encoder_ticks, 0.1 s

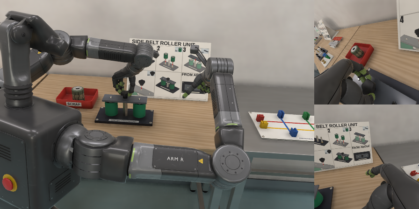R joints 86 70 -46 99 91 -73 48, 540 -321 201, 8 57 -82, 99 -14 0, 96, tips 15 -10 124, 23 102 126, 7 104 125, -10 41 66, -21 39 60. L joints 124 -12 -107 59 100 -115 141, 521 -37 127, 0 0 -100, -18 -98 0, 30, tips 15 -25 124, 24 -69 125, 6 -70 125, -10 -40 66, -21 -39 59. Torso joints 189. Base. Camera -345 -558 643, 80 34 -49, 42 -91 5
3022,2843,1524,3177,3087,1220,2595,96,15,-10,124,23,102,126,7,104,125,-10,41,66,-21,39,60,3457,1909,828,2714,3187,742,3654,30,15,-25,124,24,-69,125,6,-70,125,-10,-40,66,-21,-39,59,189,0,0,2048

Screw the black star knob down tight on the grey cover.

3020,2843,1524,3179,3086,1221,2596,96,15,-10,124,24,104,125,7,105,126,-10,41,65,-21,39,60,3449,1984,889,2868,3066,802,3520,12,19,-59,111,22,-53,120,5,-53,118,-10,-40,63,-20,-39,56,190,0,0,2048
